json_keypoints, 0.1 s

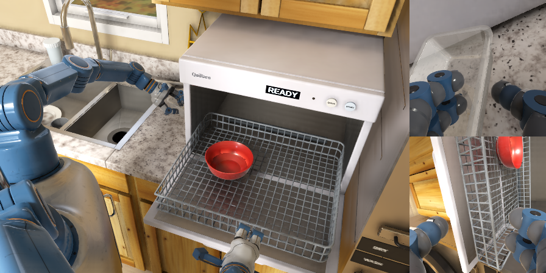R 420 -259 147, 48 67 -57, 56 27 79, 60, tips 0 -42 116, 15 40 117, -15 41 117. L 555 513 2, 64 -50 -58, -75 -57 -34, 25, tips 0 25 116, 15 -23 118, -15 -23 118. Camera 179 -609 822, 31 70 -64, 91 -41 0
{"right": {"points": [362.6, -339.9, 215.1, 397.4, -270.2, 115.5, 441.7, -248.5, 178.2], "thumb": [0.0, -41.7, 115.8], "index": [15.1, 40.3, 117.0], "middle": [-15.3, 41.0, 117.0]}, "left": {"points": [478.0, 572.6, 72.0, 538.2, 499.8, -5.3, 572.1, 525.6, 10.1], "thumb": [0.0, 25.3, 115.6], "index": [15.2, -22.7, 117.6], "middle": [-15.2, -22.6, 117.6]}}

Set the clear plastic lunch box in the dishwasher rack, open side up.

{"right": {"points": [362.5, -339.9, 215.1, 397.3, -270.3, 115.4, 441.8, -248.5, 178.3], "thumb": [0.0, -41.5, 115.9], "index": [15.2, 40.9, 116.9], "middle": [-15.4, 41.4, 117.2]}, "left": {"points": [480.9, 571.7, 58.7, 545.0, 501.9, -17.2, 572.2, 522.9, -4.7], "thumb": [0.0, 21.3, 115.6], "index": [15.2, -16.7, 117.6], "middle": [-15.2, -16.6, 117.6]}}
